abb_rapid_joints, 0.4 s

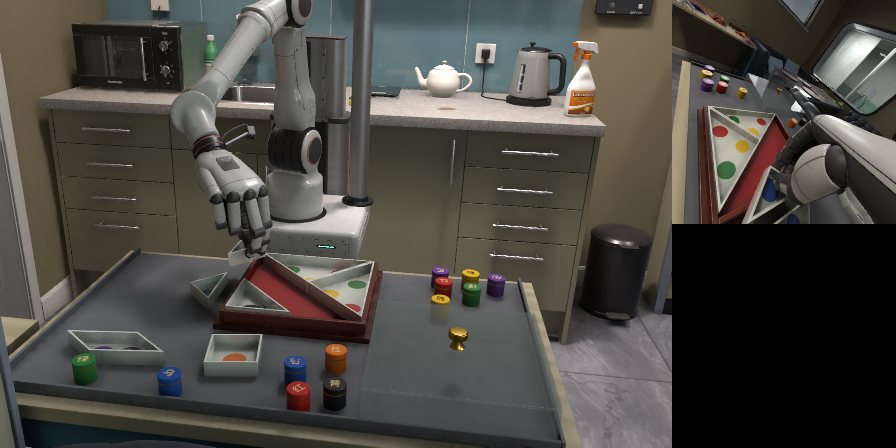R joints 19 -1 126 43 58 -115, 536 17 881, 9 14 -99, 71 68 16, 0, tips 21 57 176, 34 75 178, 10 75 177, -14 61 80, -31 59 72. Torso joints 373. Base. Camera 1637 336 1363, -93 -13 -36, -15 99 2
MoveAbsJ [18.7,-0.8,125.5,43.5,58.5,-115.3], vmax, fine, tool0;
g_MoveTo 0.0;
Set_thumb [21.4,56.6,176.0];
Set_index [33.6,75.1,177.8];
Set_middle [9.5,75.4,177.3];
Set_ring [-14.2,60.8,79.6];
Set_little [-31.0,58.9,72.3];
Set_torso [372.7];
Set_base [0.0,0.0,0.0];

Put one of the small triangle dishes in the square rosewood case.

MoveAbsJ [15.6,-3.2,129.0,46.9,56.0,-114.3], vmax, fine, tool0;
Set_thumb [25.0,83.6,165.4];
Set_index [30.0,60.3,171.7];
Set_middle [7.9,62.4,170.4];
Set_ring [-14.6,60.5,79.6];
Set_little [-30.2,58.4,72.8];
